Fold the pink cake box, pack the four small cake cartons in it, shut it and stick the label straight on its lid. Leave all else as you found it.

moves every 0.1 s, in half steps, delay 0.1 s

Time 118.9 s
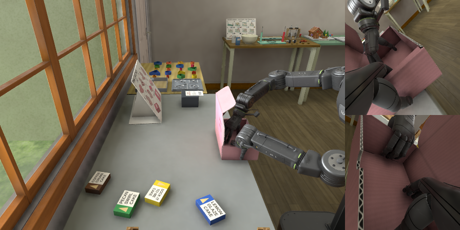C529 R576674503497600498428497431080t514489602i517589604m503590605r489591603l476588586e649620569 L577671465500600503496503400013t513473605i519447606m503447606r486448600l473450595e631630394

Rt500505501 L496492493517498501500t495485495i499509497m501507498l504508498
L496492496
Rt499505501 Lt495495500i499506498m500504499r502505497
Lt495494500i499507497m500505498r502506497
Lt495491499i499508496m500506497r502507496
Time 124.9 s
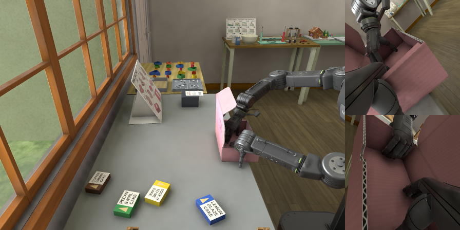C529 R577673503497600499428497430080t511494603i517589604m504587606r489591603l476588586e649620568 L576674466499600510496510401045t504523597i518466600m504465600r492460598l479457590e631633395

Lt504501500m500500501
Rt505500500m499505500
hold
Rm499506500 L498528504
hold
Rm499506499
Rm499507499
L498530504
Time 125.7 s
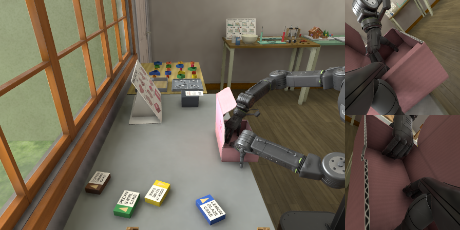C529 R577673503497600498428497430080t513493603i517589604m503589606r489590603l476588586e649620569 L576674466500599510496510401044t509524596i517467600m504469600r492460598l479458588e631633395

Rt504501501 L498532504
hold
Lt492501498i501496502m500493502
Rt504501500m500501500 L498520504t488501496i502494503m500493501
Rm501500500 L498502504t488500496i503492504m500493501r500501500
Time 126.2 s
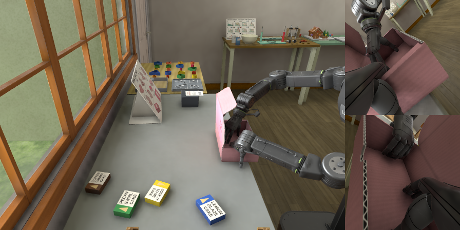C529 R577674503498600499428498431080t513493603i517589604m503593605r489591603l476588586e649620568 L576674466500599510496510401046t505524596i517466600m504467600r492460598l479458588e631633395

L498484504t490500496i504490505m500492502
Rm500499501 L498468504t497499499i504490505m500499501
Rm500499501 L500464506t504498504m500502501
Rt502502501m499498501 Lt512499505i499503499m500504500
Lt513500504i497507497
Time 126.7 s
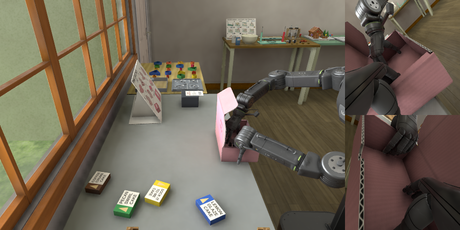C529 R577674503498600499428498431080t515492602i517589604m504593605r489590603l476588586e649620568 L576669466500600509497509400051t498522595i522456605m504461602r492462598l479458588e631631394

Rm499497501 Lt505503500i497504498m500500499r499499500
Rm499496502 Lt499503498i498500499m500498499
hold
Rt501502500m499496502 Li499499499m500498499r499499500
Lt499503498i499500499
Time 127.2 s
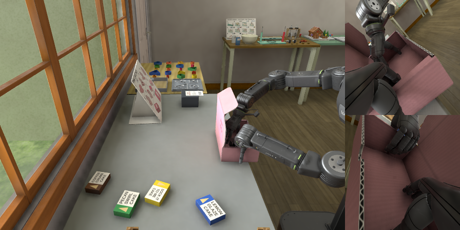C529 R576674503498600499428498431080t514492603i517589604m504592605r489591603l476588586e649620568 L576669466500600508497508400050t504523597i518460603m504461601r491461597l479458588e631630394

Rm499495501
Lt499501499
Rm499494502
Rm499493502
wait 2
Rm499492502
hold
Rm498491502 Li500489503m499490505r499488505l498490503
Li500492502m500491503r500490503l498489503
Rm499490502 Li500488503m500491502r501487505l499488503
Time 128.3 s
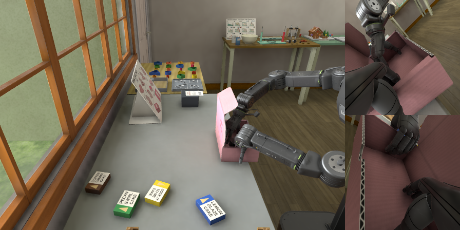C529 R577674503498600499428498431080t514491602i517589604m504592605r489590603l476588586e649620568 L576669466500600508497508400054t503524595i517458603m504458602r490458599l478456589e631630394

Rm499490502 Li500486503m500486505r501486504l500488501
Rt501503501 Li500486503m500486505r500486503l501487501
Rm499489502 Li501486502m500486504r499486502l501487500
Li501486500m500485502r499486501l500488499
Li501486500m500485502r499486500l499488498
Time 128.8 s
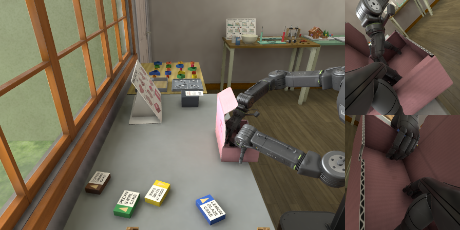C529 R576674503498600498428497430080t514491602i517589604m503591605r489591603l476588586e649620568 L576669466500600508497508400074t503524595i517437607m504438609r490436605l478435592e631630394

Rm499489502 Li501486499m500485501r499486499l498488497
Li501486498m500485499r499486498l498488496
Li501488497m500485498r499486497l497489496
Rm499488503 Li501489497m500485497r499486496l497489495
Li501490496m500485496r499486495l497490494
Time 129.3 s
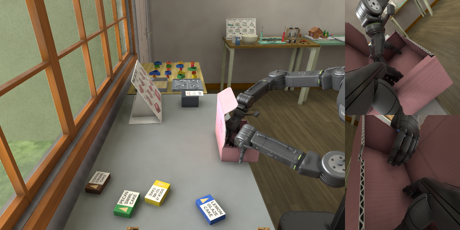C529 R576674503498600498428497430080t514491603i517589604m503591605r489591603l476588586e649620568 L576669466500600508497508400081t503524595i519416606m504415609r489414604l475417588e631630394

Rt500503501 Li501491496m500485495r499486494l498493495
Li500494497m500486494r498487493l498494495
Rm499487502 Li500494497m500486493r498487492l498493494
Li500494497m500486492r499488491l498492493
Li500494497m500487491r499490492l498494494
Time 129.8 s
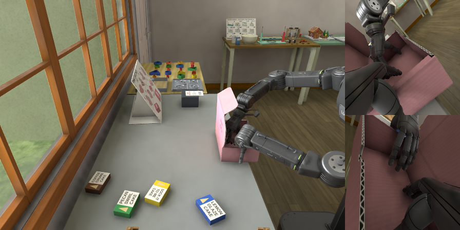C529 R576674503497600498428497430080t514490603i517589604m503590605r489591603l476588586e649620568 L576669466500600508497508400081t503524595i520406602m504392602r487392594l471405580e631630394

Li501494497m500490492
Li501494497
Li501495497l499497497
Rm500487501 Li500495497
Li500495496
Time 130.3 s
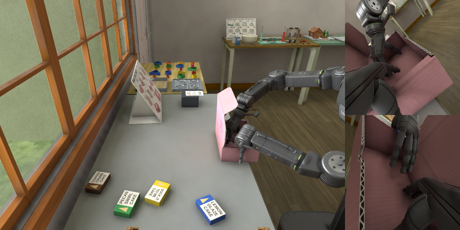C529 R576674503497600498428497430080t514490603i517589604m503590605r489591603l476588586e649620568 L576669466500600508497508400081t503525595i520398598m504377592r486382587l470400576e631630394

Li500495496l500500499
Li501495496
hold
Rm500491502 Li501495496l499498498
Li500495496
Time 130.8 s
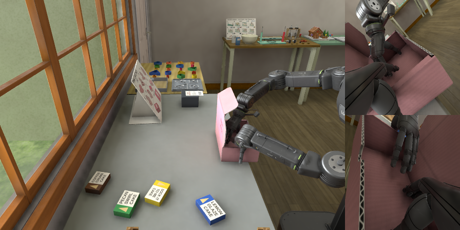C529 R576674503498600498428497431080t514491603i517589604m503587605r489591603l476588586e649620568 L576669466500600508497508400081t503524595i521394595m504377591r486382587l470399575e631630394

Rt500503500m499494502 Li500495496
Rm499496502 L501504499500498500500i500495496l500500499
Rm499497502 L508516485494492500500i500495496l500501501
Rm499498502 L515528469489488500500i501495496
Rm499499502 L514538471i501495496e511506468
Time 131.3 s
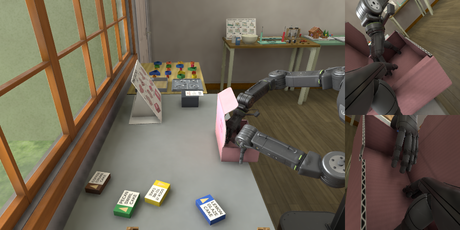C529 R577673503497600498428497431080t514492603i517589604m504585605r489591603l476588586e649620569 L577669465500600508498508400081t503524595i521389592m504377591r486382587l469398573e631631393

Rm499500502 L509540483494494500500i501496495
L502540496i500496496l501500500
Rm499501502 L500540497i500496496
Rm499502501 L500540497
Li500499499
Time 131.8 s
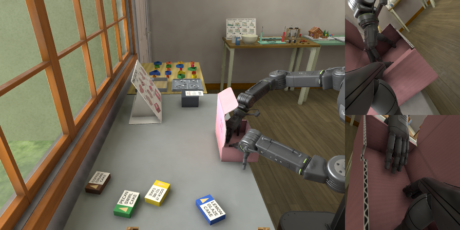C529 R577673503497600498428496431080t514493603i517589604m503586606r489591603l476588586e649621569 L579674462498600503503504400081t503524595i522384587m504377591r486382587l469398574e633632389

Rm499502500
Rm500503500
hold
Rm500504500
hold
Rm500505500 L500532494t506491506i499506506m500511507r502511508l503504505
L499498496499502493500t510486508i496524517m500528513r504528516l507514512
L499454499497506491500l507513511
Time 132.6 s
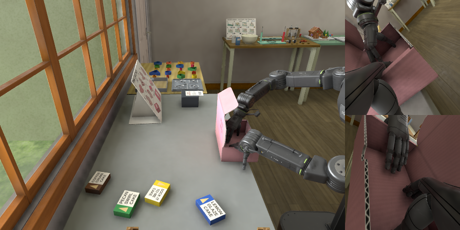C529 R577673504497600498428497431080t513494603i517589604m503587606r489591603l476588586e649621568 L578674462497600503502503400081t506521598i521386589m504383596r487388591l470400576e633632389

Rm499506500 L501412507496508493500m500519506r502516507e480452505
Rm499507500 L507378516497510497500i499510505m500510502e474432505
Rm498509500 L506384500507498496500e489444480
L497404470523478489500
Rm499507499 L485432432540458484500
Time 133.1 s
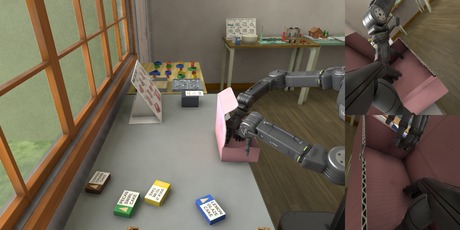C529 R577673504498600498428497431080t514493603i517589604m504589606r489591603l476588586e649620569 L579655463501600503500503400081t513510603i518411604m504410605r490410602l476412586e629623389

Rm499505499 L476454404552446482500
L471468390557440479500
Rm499502500 L467474386560436479500
Rm500500501 L458476400559436472500
Rm500499501 L445480420556440467500
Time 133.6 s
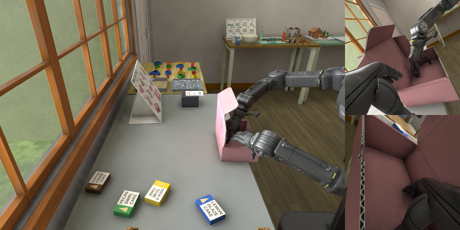C529 R577674503499600499428498431080t514492602i517589604m503594604r489590603l476588586e649620568 L574645443505590543541537417081t513510603i517412605m504410605r490410602l476412586e640627370

Rm500498501 L428484452555446457500
Rm501497501 L410490480553450448500e482512531
Rm501496501 L404496500552454441500
L401500508552458438500
Rm501495502 L403506511552458438500
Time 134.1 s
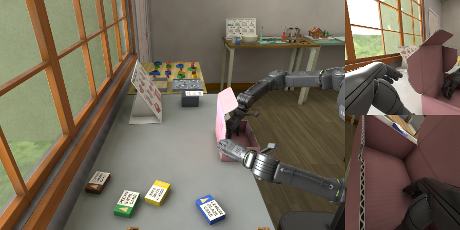C529 R577674503498600499428498431080t514492602i517589604m503594604r489591603l476588586e649620568 L558641436510563577581540457081t513510603i517412605m504410605r490410602l476412586e642632370

Rt499503501m501494502 L408508512550458439500
Rm501493502 L414512520547458439500
L421512527547458442500
Rm501492502 L446512559535468456500
Rm501492502 L474506593521482475500
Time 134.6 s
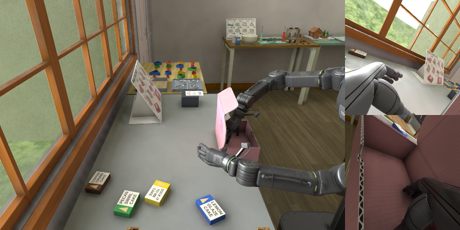C529 R576674503498600499428498431080t514491603i517589604m503593605r489590603l476588586e649620568 L539641440504527596600507494081t513510603i517412605m504410605r490410602l476412586e634632385

Rm501491502 L494504588507492490500
L502502555
Rt498503500m501490502
Rm501489502
hold
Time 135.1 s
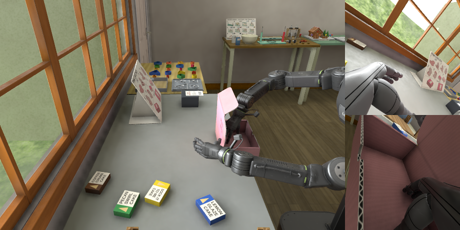C529 R576674503498600499428498431080t514491602i517589604m503593604r489591603l476588586e649620568 L537641453501521598600500499081t513510603i517412605m504410605r490410602l476412586e632633392

Rm501488502
Rm501487502
hold
Rm501486502
hold
Rt497504501
Rm501488503
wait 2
Rm501493502
hold
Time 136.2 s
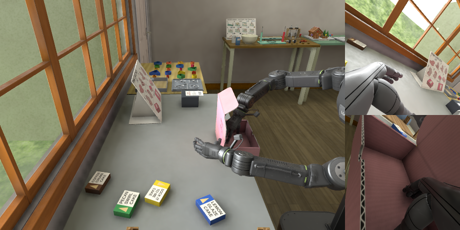C529 R576673503497600498428496431080t514491603i517589604m504586606r489591603l476588586e650620569 L537641453501521598600500499081t513510603i517412605m504410605r490410602l476412586e632633392

Rm501495502
hold
Rm501496502
Rt497503500m501497502
hold
Rm501498501
Rt496503500m501498501
Rm501499501
hold
Rm501500501
hold
Rm500501501
hold
Rm500502501
hold
Rm500503501
hold
Rm500504501
hold
Rt496502501
Rm500505500
hold
Rm500506500
Rm500507500
hold
Rt496502500m501508500
Rm501508499
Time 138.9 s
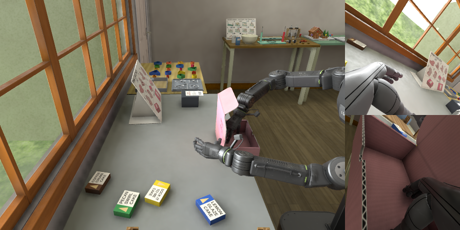C529 R577673503497600498428497431080t513493603i517589604m503587606r489590603l476588586e650620569 L537641453501521598600500499081t513510603i517412605m504410605r490410602l476412586e632633392

hold
Rt495502500m500506499
Rm500504500
Rm500502500
hold
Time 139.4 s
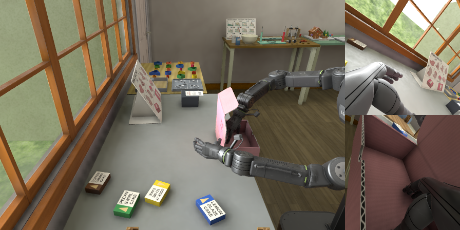C529 R577674503499600499428498431080t513492603i517589604m504595605r489591603l476588586e649620568 L537641453501521598600500499081t513510603i517412605m504410605r490410602l476412586e632633392

Rm500499500
Rm500498501
Rt496503500m500497501
Rm500496501
Rm500495501
Rm500494502
Rm500493502
Rm500492502
Rm499491502
Rm500490502
Rm500489502
hold
Rm500488503
Rm500487503
hold
Rm500486503
Rm500485503
Rm500484502
hold
Rm500484502
Rm500485502
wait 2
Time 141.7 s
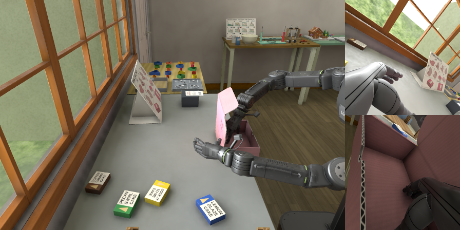C529 R577674503498600498428497431080t513491602i517589604m503588605r489591603l476588586e649620568 L537641453501521598600500499081t513510603i517412605m504410605r490410602l476412586e632633392

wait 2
Rm500491503
hold
Rm499494503
Rm499495502
Rm499496502
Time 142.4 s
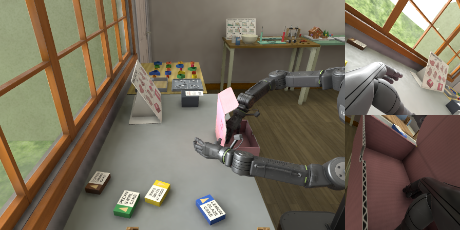C529 R577673503497600498428496431080t513491603i517589604m504585606r489591603l476588586e650620569 L537641453501521598600500499081t513510603i517412605m504410605r490410602l476412586e632633392

Rm499497502
Rm499499502
hold
Rm499500501
Rt497503501m498501501
Rm498502501
Rm498503501
Rm498504500
Rm498505500
Rm498506500
Rm498507500
Rt498502500m498508500
Rm498508500
Rm498509500
Rt498502500m498509500
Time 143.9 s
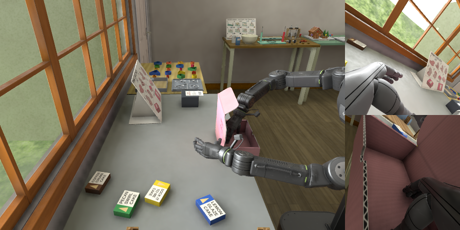C529 R577673503497600498428497431080t513493603i517589604m503587606r489591603l476588586e649620569 L537641453501521598600500499081t513510603i517412605m504410605r490410602l476412586e632633392

hold
hold
hold
Rm499500500
Rm500498500
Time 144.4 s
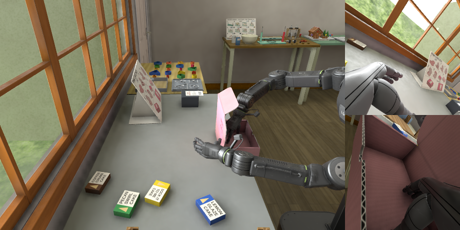C529 R577674503498600499428498431080t513492603i517589604m502595605r489590603l476588586e649620568 L537641453501521598600500499081t513510603i517412605m504410605r490410602l476412586e632633392

Rm500497500
Rm501496500
Rm501496501
Rm501495501 L518500502500504500500t500490501i500505500m500505500r500506500l500503502e506500478
Rm501494502 L552498498500510500500
Rm501493502 L584498499500512500500i500504500m500505500r500505500l500503502
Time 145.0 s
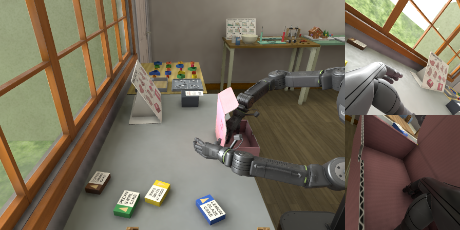C529 R576674503499600499428498431080t513491603i517589604m502594604r489591603l476588586e649620568 L538641453501521598600500499081t513508604i517414605m504411605r490411602l476413586e633633391

Rm501492502 L599498503500506500500t499494500i500499499m499505500r500506500l500504502
Rm501491502 L594500516500500500500t500494500m499505500r500506500l500504502
Rt497504501m502490502 L578500528500496500500t500495500m500505500r500506500
L558500542500496500500t501495500i501492498m500505500r500506500l500502501
Rm501489503 L537500551500496500500t501496500m500505500r500506500l500503501
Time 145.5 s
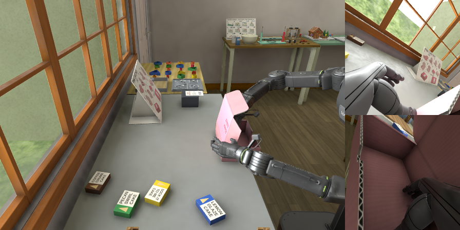C529 R576674503498600499428498431080t513490602i517589604m503594604r489591603l476588586e649620568 L556641454503521598600500497058t511490604i517421607m503419605r490421602l476418589e642635373

Rt497505501 L519500556500496500500t502497500m500505500r500505500l500503501
Rm501488503 L504500554500496500500t501498500m500505500r500505500l500503501
Rm502488503 L491500549500494500500t501498500m500505500r500505500l500505502
Rm502487503 L483500543500494500500m500505500r500505500l500509501
Rm502486503 L480500540m500505500r500505500
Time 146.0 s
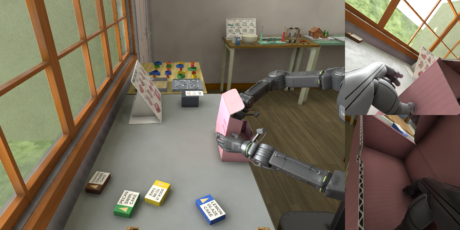C529 R576674503498600499428498431080t513490603i517589604m503593604r489591603l476588586e649620568 L560641463500521598600500500051t512484604i518413605m503427605r490429602l476423591e640630373

L482504539t500499501m500505500r500505500
Rm501485502 L483506540t500504501m500505500r500505500l500504500
Rm501484502 L484508542m500505500r500505500l500506500
L489506538m500505500r500505500
Rm502485502 Lm500505500r500505500l500505500
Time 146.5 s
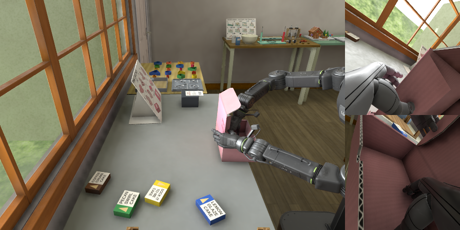C529 R576674503498600499428497431080t513490603i517589604m503592605r489591603l476588586e649621568 L557641470498521598600500502048t512484604i518413605m503435605r490437602l476434592e635628379

Rm502485502 L494502514m500505500r500505500l500505500
Lm500505500r500505500l500506500
L497502506500498500500m500505500r500505500l501505500
Rm501490502 L497500506m500505500r500504500l501505500
Lm500505500r500504500l500505500
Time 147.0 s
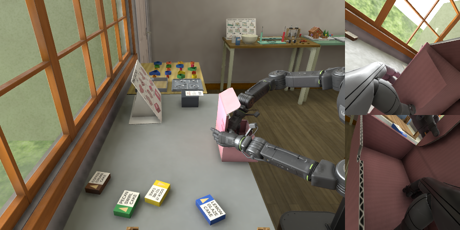C529 R576674503497600498428497431080t513490603i517589604m504585605r489591603l476588586e649621569 L556642473498521598600500502047t512487605i518413605m503442605r490445602l477442592e634627381

Rm500494503 L496500504m500505500r500505500l500505500
Lm500505500l500505500
Rm500496503 Lm500505500r500505500l500505500
Rt496504500 Lt501499500i500498500m500512495r501512494l503511496
Rm500497502 Li500508502m501512493l503509497
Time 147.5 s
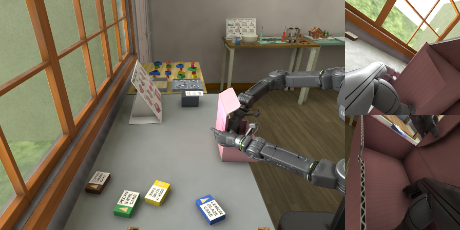C529 R577673503497600498428496431080t513491603i517589604m504585606r489590603l476588586e650621569 L556642473498520598600500502043t512487605i518413605m503450605r490451602l477450592e634627381

Rm500498501 Li501514503l503506497
Rm500499501 Lt502489500i502515503m501507494r501508494l503505497
Rm500500501 Lt502485500i501515501m500508493r501510493l503505497
Rm500501501 Li500515500m500509492r501511492l502505496
Rm499501501 Li499515499m499509492r501510492
